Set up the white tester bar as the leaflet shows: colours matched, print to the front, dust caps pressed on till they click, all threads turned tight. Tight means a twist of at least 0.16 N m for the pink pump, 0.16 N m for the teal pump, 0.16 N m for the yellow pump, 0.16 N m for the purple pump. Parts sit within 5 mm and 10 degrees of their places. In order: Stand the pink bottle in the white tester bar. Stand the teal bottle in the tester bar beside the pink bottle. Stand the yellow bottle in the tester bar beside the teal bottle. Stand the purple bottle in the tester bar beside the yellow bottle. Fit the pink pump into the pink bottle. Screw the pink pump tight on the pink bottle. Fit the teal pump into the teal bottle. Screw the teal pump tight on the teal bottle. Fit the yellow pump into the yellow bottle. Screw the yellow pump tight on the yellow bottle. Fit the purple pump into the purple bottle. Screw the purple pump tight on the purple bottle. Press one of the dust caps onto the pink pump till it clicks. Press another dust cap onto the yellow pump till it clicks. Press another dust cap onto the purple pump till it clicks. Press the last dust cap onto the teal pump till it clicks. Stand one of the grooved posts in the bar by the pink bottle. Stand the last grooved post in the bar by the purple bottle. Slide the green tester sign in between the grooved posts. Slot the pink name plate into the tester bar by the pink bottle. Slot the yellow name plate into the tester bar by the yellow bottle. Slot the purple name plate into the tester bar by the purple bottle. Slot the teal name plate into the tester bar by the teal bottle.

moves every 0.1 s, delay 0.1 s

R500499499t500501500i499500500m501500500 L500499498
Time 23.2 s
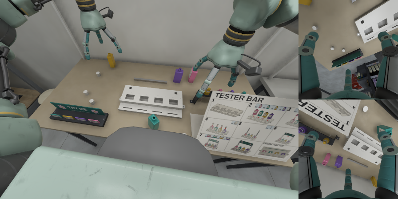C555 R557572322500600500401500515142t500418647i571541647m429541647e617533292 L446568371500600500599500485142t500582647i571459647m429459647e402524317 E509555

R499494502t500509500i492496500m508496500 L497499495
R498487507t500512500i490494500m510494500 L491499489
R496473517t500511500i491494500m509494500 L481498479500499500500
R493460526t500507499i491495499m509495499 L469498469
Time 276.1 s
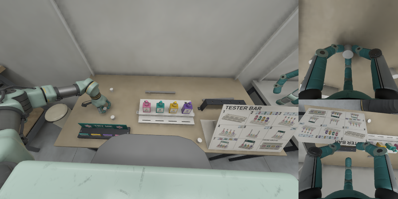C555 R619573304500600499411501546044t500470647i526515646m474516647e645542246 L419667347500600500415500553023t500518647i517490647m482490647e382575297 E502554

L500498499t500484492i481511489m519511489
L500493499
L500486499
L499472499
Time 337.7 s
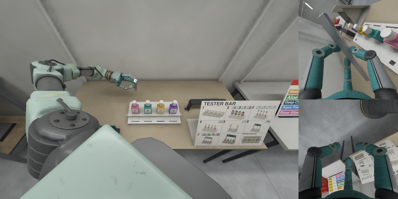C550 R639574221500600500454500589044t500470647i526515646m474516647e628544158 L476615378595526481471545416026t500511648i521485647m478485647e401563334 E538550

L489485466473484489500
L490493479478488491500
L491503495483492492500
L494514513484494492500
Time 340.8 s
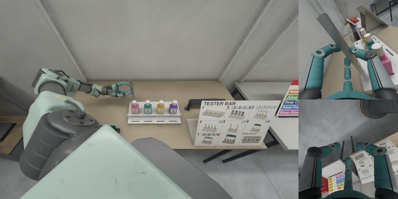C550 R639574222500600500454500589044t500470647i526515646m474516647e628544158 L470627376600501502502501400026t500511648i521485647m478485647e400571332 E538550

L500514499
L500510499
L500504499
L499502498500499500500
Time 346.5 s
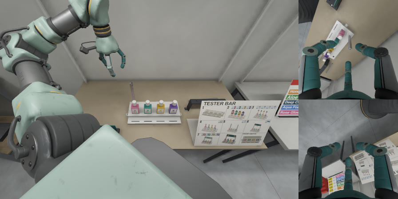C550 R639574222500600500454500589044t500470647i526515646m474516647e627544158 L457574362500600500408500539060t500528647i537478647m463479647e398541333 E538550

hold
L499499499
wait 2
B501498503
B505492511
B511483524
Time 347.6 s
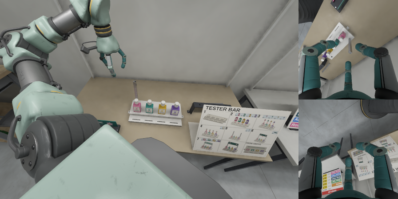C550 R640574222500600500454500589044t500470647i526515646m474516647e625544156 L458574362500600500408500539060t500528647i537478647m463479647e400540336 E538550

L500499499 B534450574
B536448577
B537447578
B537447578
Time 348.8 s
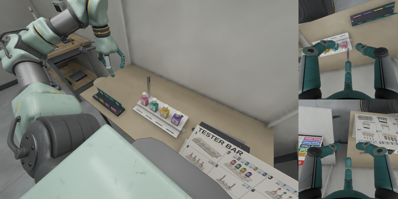C550 R638574222499600500454500589044t500470647i526515646m474516647e625543158 L456574362500600500408500538060t500528647i537478647m463479647e396541333 E538550

hold
hold
hold
hold
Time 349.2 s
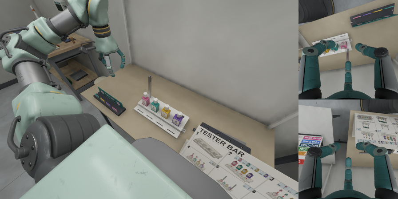C550 R639574221500600500454500589044t500470647i526515646m474516647e628544158 L457574361500600500408500538060t500528647i537478647m463479647e399541333 E538550

hold
hold
hold
hold
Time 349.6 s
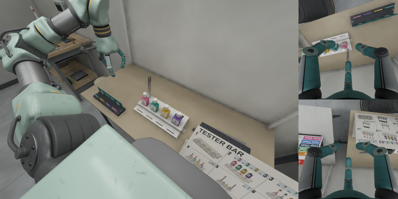C550 R639574222499600500454500589044t500470647i526515646m474516647e627544158 L457574362500600500408500538060t500528647i537478647m463479647e398541333 E538550

E497500
E479500
E451500
E425500
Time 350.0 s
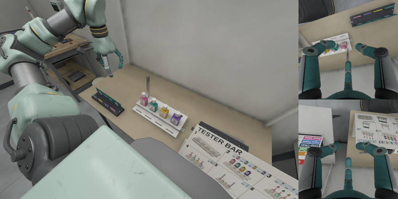C550 R639574227500600500451500587044t500470647i526515646m474516647e630544164 L452574360500600500406500535060t500528647i537478647m463479647e394541329 E536550

E416500
E430500
hold
hold
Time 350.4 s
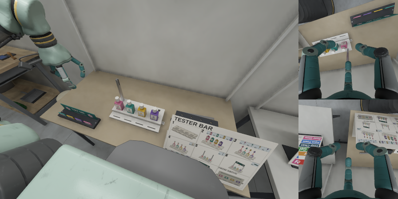C550 R633574270500600500426500567044t500470647i526515646m474516647e645544207 L414574338500600500400500504060t500528647i537478647m463479647e369541290 E517550

hold
hold
hold
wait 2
R497504506500498500500t500499500i501501500m499500500
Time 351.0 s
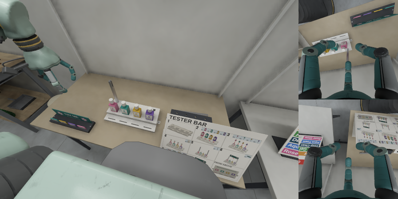C550 R632574276500600500423500564044t500470647i526515646m474516647e645544213 L409574334500600500400500500060t500528647i537478647m463479647e366541285 E515550

R494511514500494500500
R489521528500488500500
R485529539500481500500
R481536549500474500500
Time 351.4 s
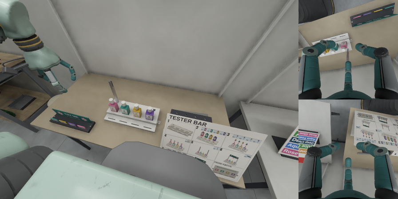C550 R629579283500600499417500556046t500469647i527516647m473516647e646544218 L410574334500600500400500500060t500528647i537478647m463479647e366541285 E515550

R479540553501469500500
R478542554501465500500
R478542554501462500500
R478541554501459500500
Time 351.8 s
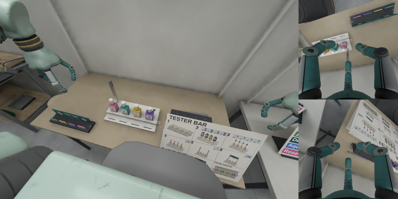C550 R621595302500600499402500519046t500469647i527516647m473516647e645546235 L409574334500600500400500500060t500528647i537478647m463479647e366541284 E515550

R478541554501457500500
R479541554501455500500
R479542555501455500500
R479542555502456500500
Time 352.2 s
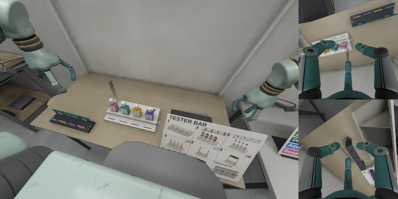C550 R613610323500600499406500465046t500469647i527516647m473516647e639550255 L409574334500600500400500500060t500528647i537478647m463479647e366541284 E515550

R479541554502457500500
R481539552502460500500
R482536548501464500500
R486534540501470500500
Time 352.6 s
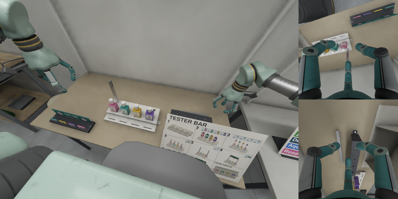C550 R605626343500600499437499422046t500469647i527516647m473516647e628557274 L409574334500600500400500500060t500528647i537478647m463479647e366541284 E515550

R489533531501475500500
R494535520501479500500
R496539512501481500500
R499545505501482500500
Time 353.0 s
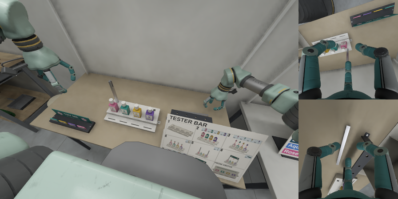C550 R601640354499600499465499406046t500469647i527516647m473516647e616564286 L409574334500600500400500500060t500528647i537478647m463479647e367541284 E515550

R500549501501483499500
R501542499501489499500
R500530499501494500500
R500515499
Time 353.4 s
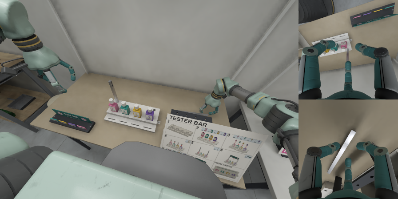C550 R601655355500600499482499402046t500469647i527516647m473516647e610574289 L409574334500600500400500500060t500528647i537478647m463479647e366541284 E515550

R500505498501500500500
hold
R501498498
hold
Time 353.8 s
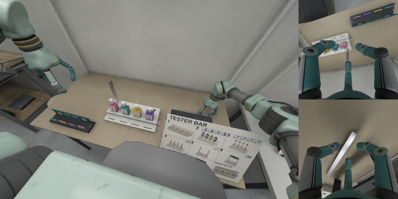C550 R601659355500600500483500401046t500469647i527516647m473516647e609576289 L410574334500600500400500500060t500528647i537478647m463479647e367541284 E515550

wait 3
R501499498
hold
hold
R501505499
R501512499
R501519499
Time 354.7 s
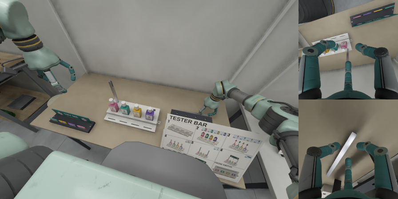C550 R601660356500600500483500401046t500469647i527516647m473516647e609577289 L410574334500600500400500500060t500528647i537478647m463479647e367541284 E515550

R501522498
R501519498
R500513498
hold
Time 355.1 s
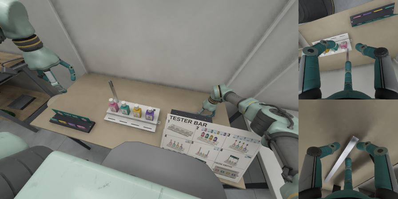C550 R601668356500600500483500401046t500469647i527516647m473516647e605582290 L409574334500600500400500500060t500528647i537478647m463479647e367541284 E515550

hold
hold
Rt500511500i494497500m505497500
Rt500509503
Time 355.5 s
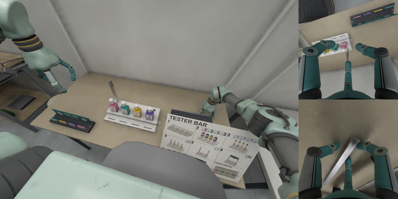C550 R601669356500600500483500401046t500469647i527516647m473516647e604583290 L410574334500600500400500500060t500528647i537478647m463479647e367541284 E515550

Rt500510502
Rt500513499
Rt500516497m501499500
Rt500514496
